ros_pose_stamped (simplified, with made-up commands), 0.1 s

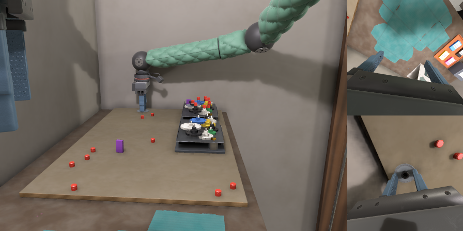R 363 -1010 828, 0 0 -100, 42 91 0, 40. L 739 -13 1094, 0 0 -100, 0 100 0, 110. Base. Camera 693 297 1153, -33 -91 -26, -94 34 0
right_pose: {position: {x: 0.3626, y: -1.0097, z: 0.8280}, orientation: {x: 0.215, y: 0.977, z: 0.000, w: 0.001}}
right_gripper: {position: 0.0405}
left_pose: {position: {x: 0.7391, y: -0.0126, z: 1.0938}, orientation: {x: 0.000, y: -1.000, z: -0.001, w: 0.001}}
left_gripper: {position: 0.1100}
base: {forward: 0.0000, left: 0.0000, turn_left: 0.000}

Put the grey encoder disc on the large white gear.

right_pose: {position: {x: 0.3621, y: -1.0093, z: 0.8280}, orientation: {x: 0.215, y: 0.977, z: 0.000, w: 0.001}}
right_gripper: {position: 0.0005}
left_pose: {position: {x: 0.7394, y: -0.0128, z: 1.0935}, orientation: {x: 0.000, y: -1.000, z: -0.001, w: 0.001}}
base: {forward: -0.0001, left: 0.0000, turn_left: 0.000}
